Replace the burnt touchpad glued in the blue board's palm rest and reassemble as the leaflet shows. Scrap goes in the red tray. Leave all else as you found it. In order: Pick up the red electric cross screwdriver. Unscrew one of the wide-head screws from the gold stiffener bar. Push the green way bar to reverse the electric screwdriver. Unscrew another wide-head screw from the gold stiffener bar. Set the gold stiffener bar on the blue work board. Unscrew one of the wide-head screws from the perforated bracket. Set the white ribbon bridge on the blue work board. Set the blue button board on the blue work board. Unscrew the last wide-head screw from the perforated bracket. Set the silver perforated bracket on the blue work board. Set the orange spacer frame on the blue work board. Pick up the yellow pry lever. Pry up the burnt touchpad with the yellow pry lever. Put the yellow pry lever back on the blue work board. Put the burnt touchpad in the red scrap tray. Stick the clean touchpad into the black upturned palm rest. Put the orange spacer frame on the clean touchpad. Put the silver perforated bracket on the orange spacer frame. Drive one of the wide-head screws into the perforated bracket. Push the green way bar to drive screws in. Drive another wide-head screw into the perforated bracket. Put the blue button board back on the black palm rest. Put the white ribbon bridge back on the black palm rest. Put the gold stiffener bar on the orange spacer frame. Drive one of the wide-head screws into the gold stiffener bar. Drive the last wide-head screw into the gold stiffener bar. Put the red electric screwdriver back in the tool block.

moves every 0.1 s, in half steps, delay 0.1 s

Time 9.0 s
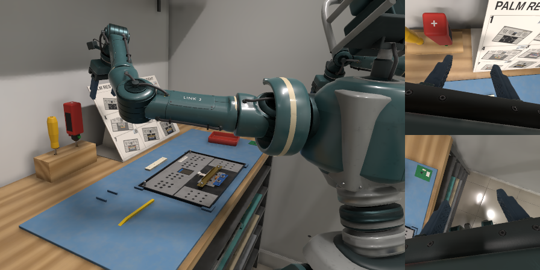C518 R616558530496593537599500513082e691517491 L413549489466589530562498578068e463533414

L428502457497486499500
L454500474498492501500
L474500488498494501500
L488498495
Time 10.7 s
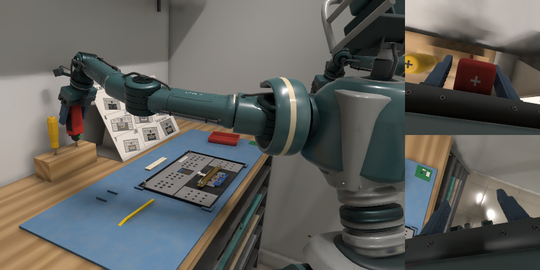C518 R616558530496593537599500513082e691517491 L389571486462591518542499591063e464533426

L500500500501500502460
L499500498501500502460
L499500498500500500460
R497500499500498500492 L500498500500500500490
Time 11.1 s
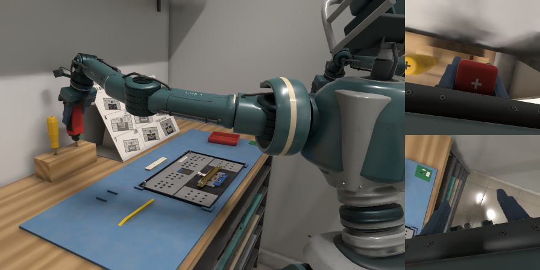C518 R616558530496593537599500513082e691517491 L389571486462590519542499591042e464533426

R487504494505490504500 L500484500500500500490
R473510486511478510500 L500466500500500500490
R455514478517464518500 L501436502
R438520469522450522500 L505412501
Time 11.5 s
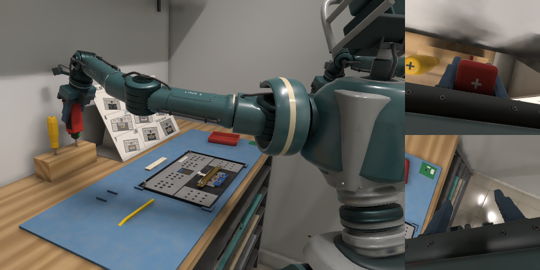C518 R612560528486590541597504524074e693520491 L388566486462591519542499591042e464531428

R424524461527438526500 L521396504500504500500
R418524456531434528500 L539400507501508497500
R423522457529438529500 L564438511501514495500e497486472
R431520457527442526500 L587484514503520494500
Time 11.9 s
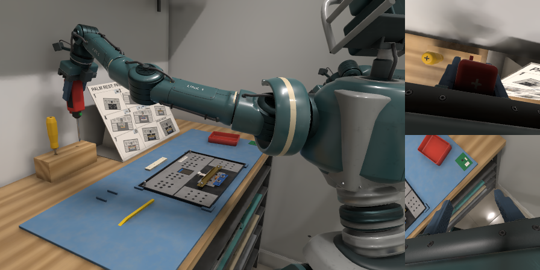C518 R595564519450575543575512565074e698530490 L394546487464591521546498589042e465525428

R431520457526442524500 L603510513504524491500
R426522453527438526500 L617514517506526490500
R431522455527442526500 L627514518506528490500
R447516462522454522500e490522506 L631514518505528488500
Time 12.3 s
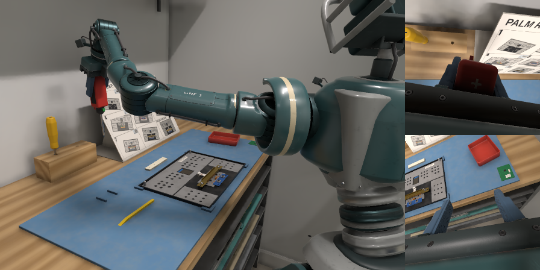C518 R580569509421556527538507592074e699540490 L417548491473592529560492579042e463533415

R462512471515466517500e491510505 L633514517505528488500
R476506484509478511500 L633516517505530488500
R489504490505488504500 L633514517505530488500
R496504498 L632514515505530488500
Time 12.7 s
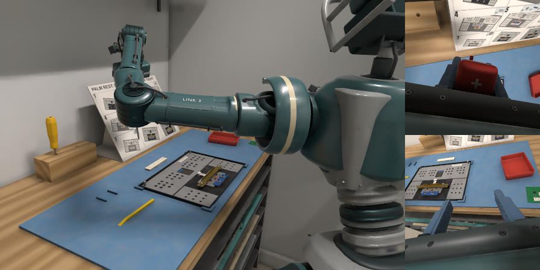C518 R573570503412544514517501599074e697542491 L441550495484592536573486567042e463535410

L630514516505528488500
L633514517505528488500
L633514517505530488500
L633512517505530488500
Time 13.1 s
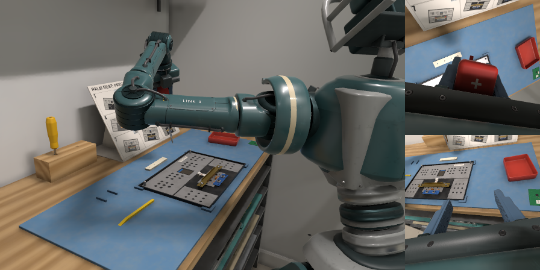C518 R573571503411544513515500599074e697541491 L468553498499591541584478550042e463536409

L634512514505530488500
L634512514506530490500
L634512514506528490500
L631512513505528488500e506482545
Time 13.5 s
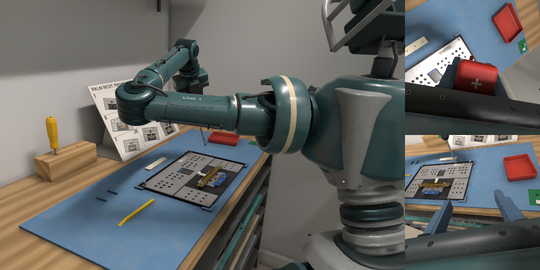C518 R573571503411544513515500599074e697541491 L500556503516589543592470527042e463533416

L631512513505530488500e507478551
L631512513505530488500e511472558
L633512512505528488500e514476566
L630510511505528488500e520476574
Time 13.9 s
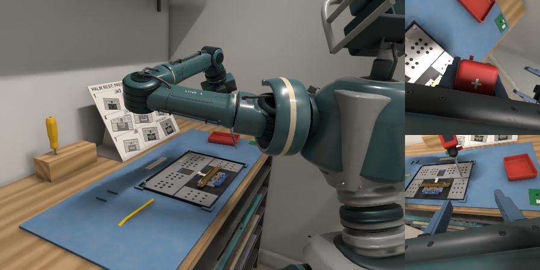C518 R573571503411544513515500599074e697542491 L524559506530586542593464509042e464530425

L618512511504526491500
L597510507504522491500
L570506505502516492500
L543502502501510495500
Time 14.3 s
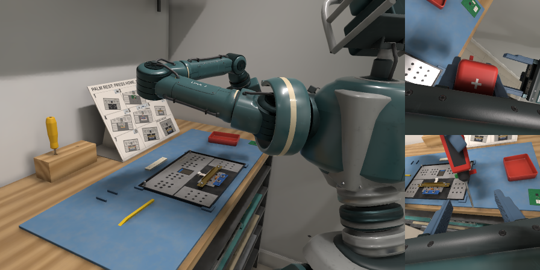C518 R573571503411544513515500599074e697542491 L550562509543582537590458489042e469525442

L524500502
hold
hold
hold
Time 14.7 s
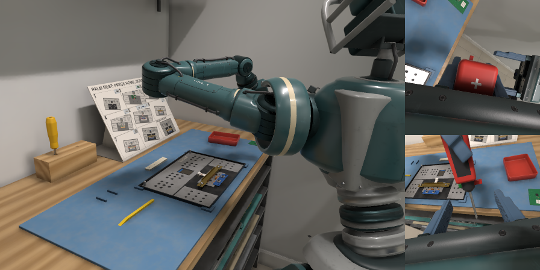C518 R573571503411544513515500599074e697542491 L554562509545581536589457486042e470525444

R481506500501500502500
R458512499499500503500
R434522502498500504500 L500498500
R422526502500500504500
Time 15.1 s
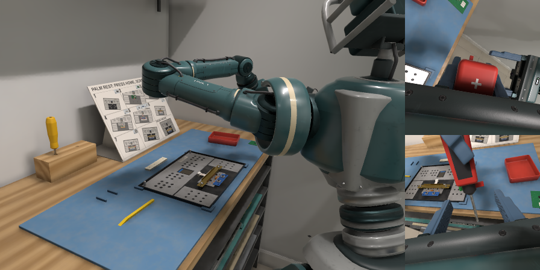C518 R567573503411543513515501599074e689547495 L554562509545581536589456486042e470525444

R438522493
R465512484
R486504480
R492502479
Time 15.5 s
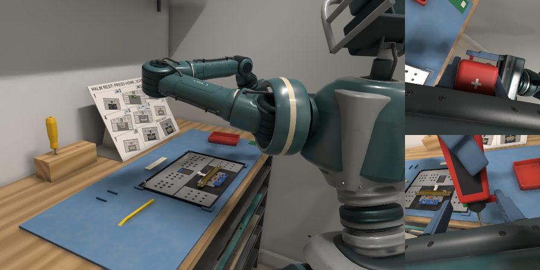C518 R556576501410542513515500599074e680554498 L554562509545582536589457486042e471525444

R496502486
hold
R500498496498500501500
hold
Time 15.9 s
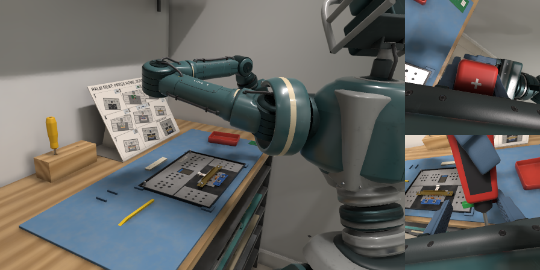C518 R555577499410542514515501599074e680555498 L554562509545582535589457486042e471525444

hold
R508496505
R520492514
R540484513
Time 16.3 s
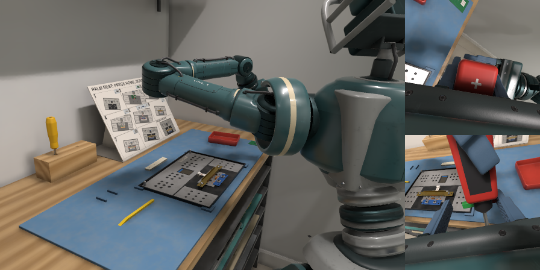C518 R556576500410541513515501599074e682554498 L554562509546581536589456486042e470525444

R554476505
R551476500
R540480497 L499496498
R527486495 L500484500
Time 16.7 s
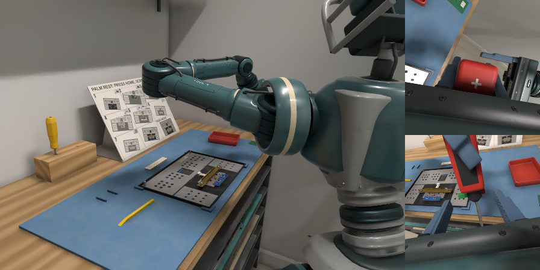C518 R566572502410541513515501599074e692547494 L555562509546581536589456486042e470525444

R517492497 L500468500
R508496498 L500456500
L500454500
R500500500 L500464500
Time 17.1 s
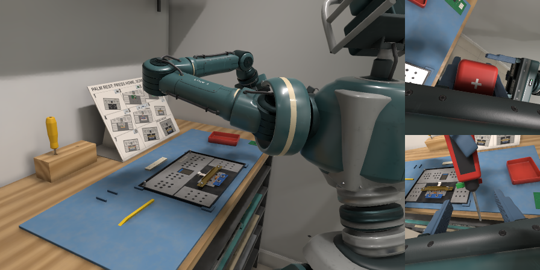C518 R570570501410541513515501599074e694546493 L554555509546581536589456486042e471522445

L500476500
L500488500e501490497
hold
hold
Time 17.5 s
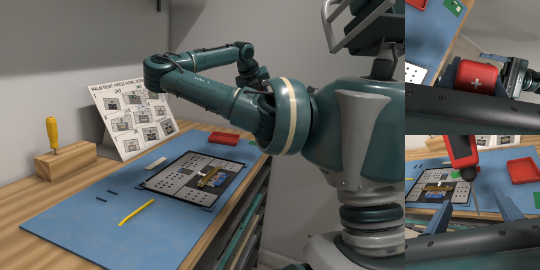C518 R570570501410541513515501599074e694546493 L554551509546581536589456486042e472521445

L499498498
hold
hold
B500500503
B499499510
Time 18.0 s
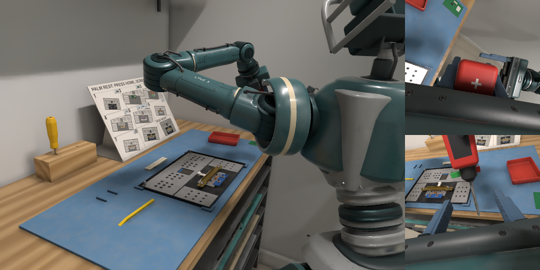C518 R569570501410541513515501599074e694546493 L554551509545581536589456486042e471521444

B498498521
B496498532
B495497542
B495496551
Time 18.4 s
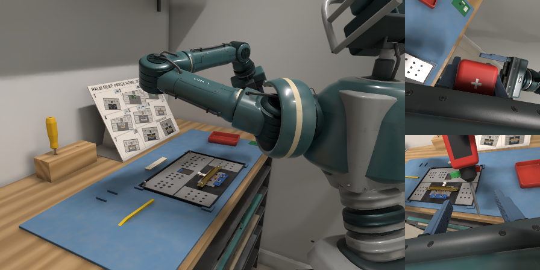C518 R562570497409541505506501600074e687546500 L547551503542581540590456494042e470521431

B495495560
B494495567
B493495572
B492495576
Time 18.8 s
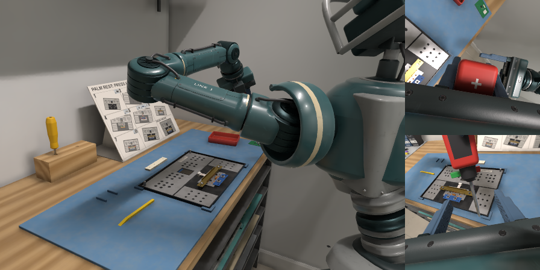C518 R548570486410541487486501599074e670546513 L531551489533581548589456512042e470521404

B492494579
L500498500 B492494579
B493494579
B493494577
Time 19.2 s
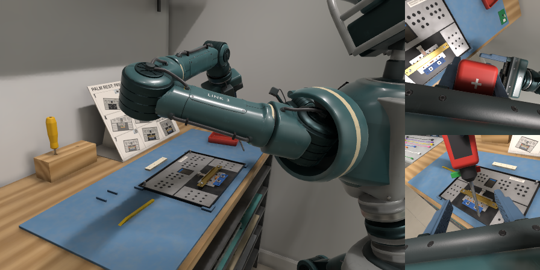C518 R534570469416541466463501593074e646546524 L517551468521581554584456533042e478521370

B493494573
B493495568
B494496561
B495496553
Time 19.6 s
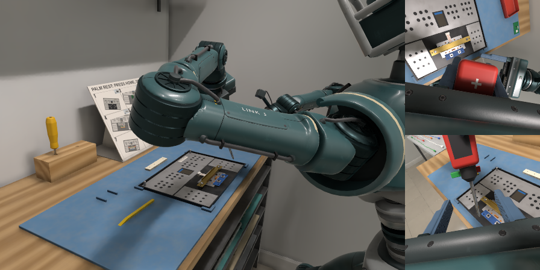C518 R526570453423541451447501585074e629546528 L510551450511581557576456547042e487521349

B496497544
B497498535
B498498524
B499499513
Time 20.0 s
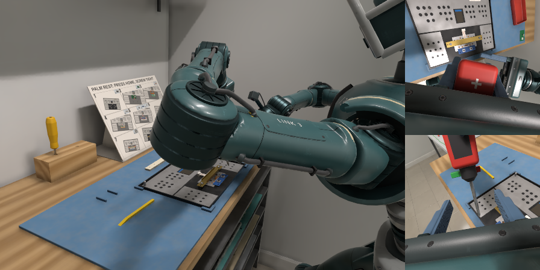C518 R522570442430542442437501578074e614546529 L506551437504581558570456556042e498521333

hold
hold
hold
hold
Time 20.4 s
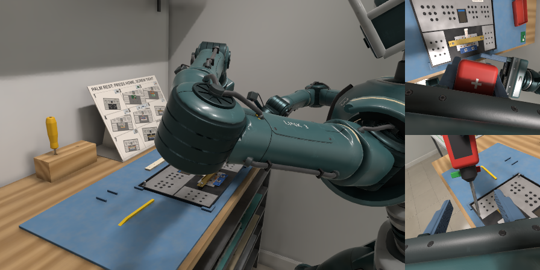C518 R522570441431541441436501577074e611546529 L506551436503581558569456557042e500521330

R505504520502506496460 L504502519498502504500
R509510546504514491500 L510504541493504509500
R517516580505522485500 L516508570489506516500
R523524605508530479500 L520512593487508522500
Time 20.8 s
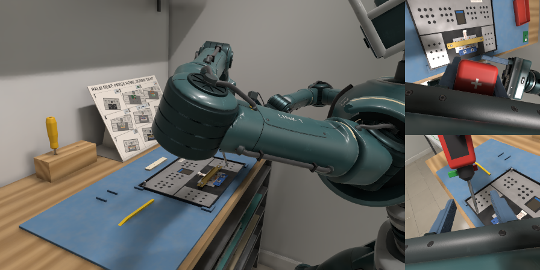C518 R523572448429546447441503581056e614545530 L507552441501583555572462558042e498519336

R526528622511536475500 L525514609485512525500e495454640
R528528630510538473500 L526514615483512526500e511454652
R532528632511540475500 L525514617483512526500e528460653
R531528628512538474500 L526514615485510525500
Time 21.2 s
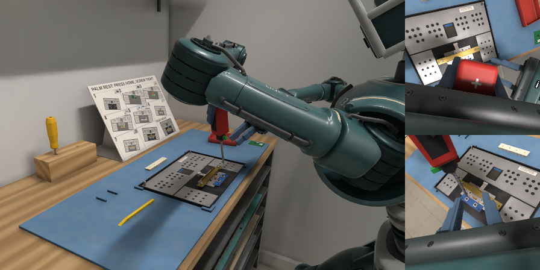C518 R529578478428564474469504595034e633540533 L512556468487589543583486554042e498508373

R526524608510532478500 L520518593487508522500
R519516584508526482500 L514520566491508517500
R514512555505516488500 L506520534
R508506530503508494500 L502518511499502503500
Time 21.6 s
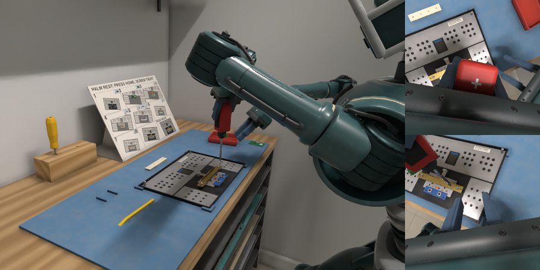C518 R533582496434574491487501599034e638539533 L516560483479590537586500550042e504507390

R503502512 L500510500
R499500503502502499500
hold
hold
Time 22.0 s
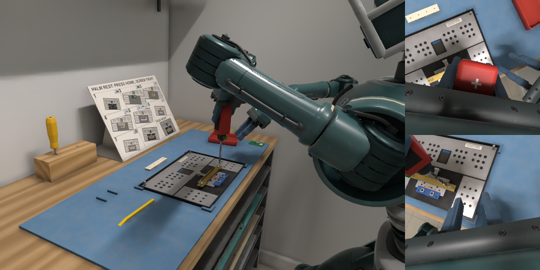C518 R534583499435575493490500600034e639538533 L516562483478590537586500550042e504508392

L498504501
L498510501501498502500
L498514501
L500514500
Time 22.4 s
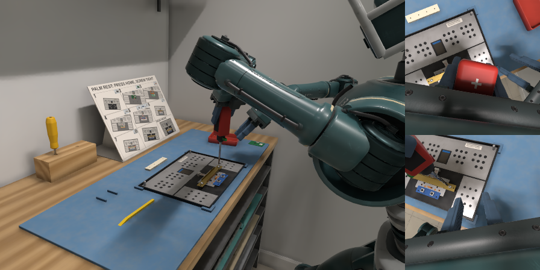C518 R534583499435575493490500599034e639538533 L515563484477590537586500551042e504508393

L500514500
L500514500
L499510498
L500510500500500500500
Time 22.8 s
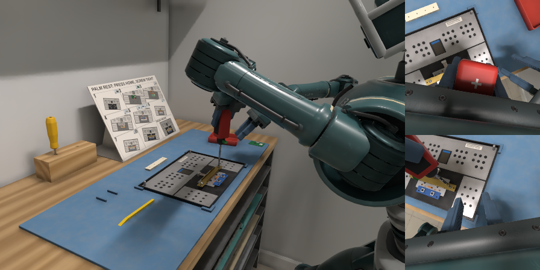C518 R534583498435575493490500599034e639538533 L515565484477590538586500551042e504510393

hold
hold
hold
hold
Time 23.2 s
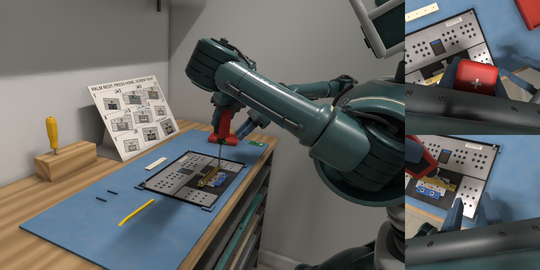C518 R534583498435575493490500599034e639538533 L515565484477590538586500551042e504510393

hold
L498516501e500500500
L497518499
L498520501
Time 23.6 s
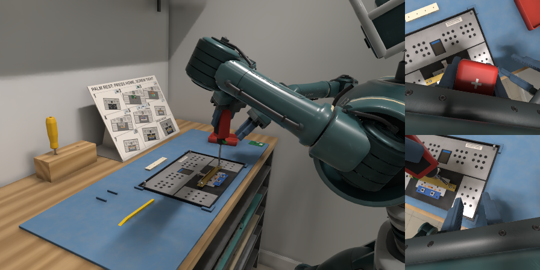C518 R534583498435575493490500599034e639538533 L515565484477590538586500551042e504509393

L498520501
hold
hold
L498518501
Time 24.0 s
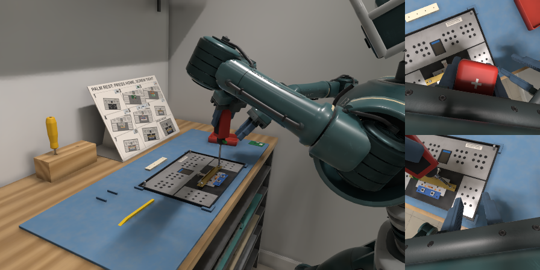C518 R534583498435575493490500599034e639538533 L515565484477590538586500551042e504509393

hold
hold
hold
hold
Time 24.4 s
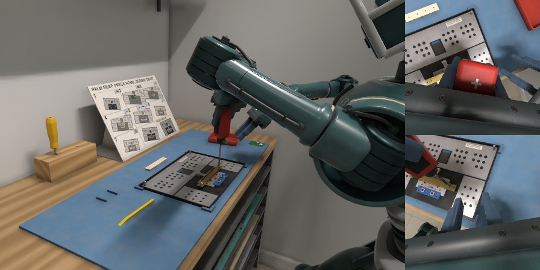C518 R534583498435575493490500599034e639538533 L515565484477590538586500551042e504509393

hold
L498518501
hold
hold
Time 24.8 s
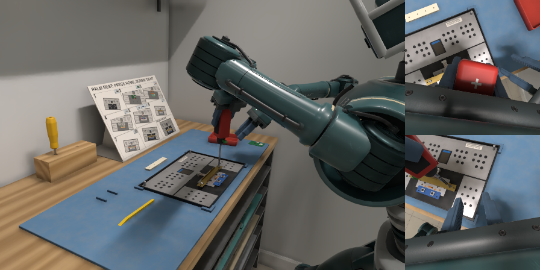C518 R534583498435575493490500599034e639538533 L515565484477590538586500551042e504509393

hold
hold
hold
hold
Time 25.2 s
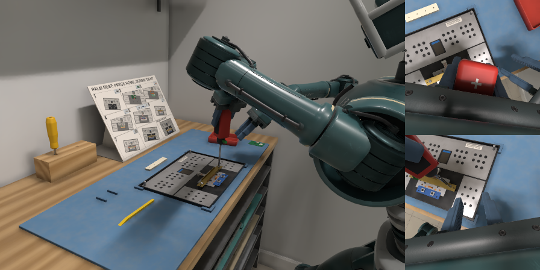C518 R534583498435575493490500599034e639538533 L515565484477590538586500551042e504509393

hold
hold
hold
hold
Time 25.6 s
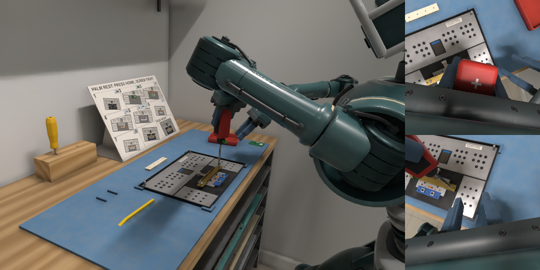C518 R534583498435575493490500599034e639538533 L515565484477590538586500551042e504509393

hold
hold
hold
hold
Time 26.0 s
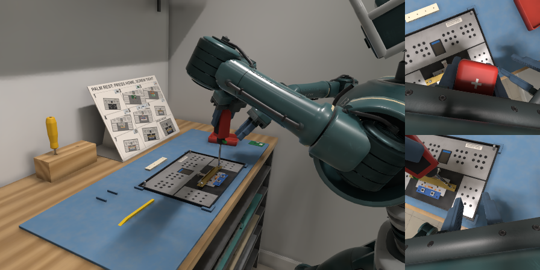C518 R534583498435575493490500599034e639538533 L515565484477590538586500551042e504509393

hold
hold
hold
hold
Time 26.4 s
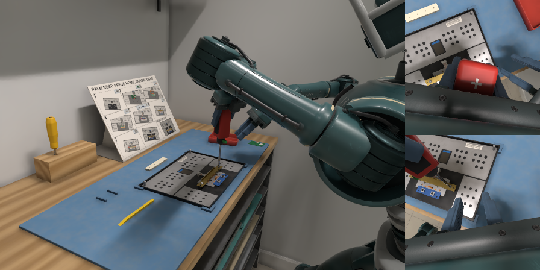C518 R534583498435575493490500599034e639538533 L515565484477590538586500551042e504509393

hold
hold
hold
hold
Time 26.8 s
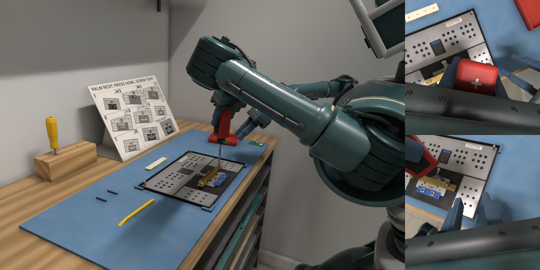C518 R534583498435575493490500599034e639538533 L515565484477590538586500551042e504509393

hold
L497506499
L497494499
L498478497
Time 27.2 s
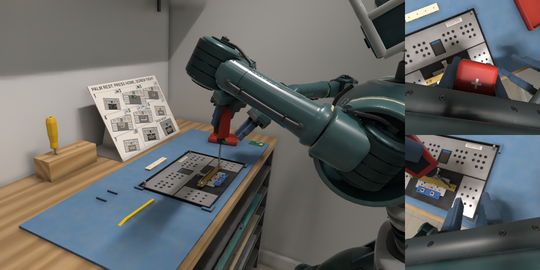C518 R534583499435575493490500599034e639538533 L515565484478590538586500551042e504509393

L495460487
L477464453
L460478417e471488412
L450488395e469496388
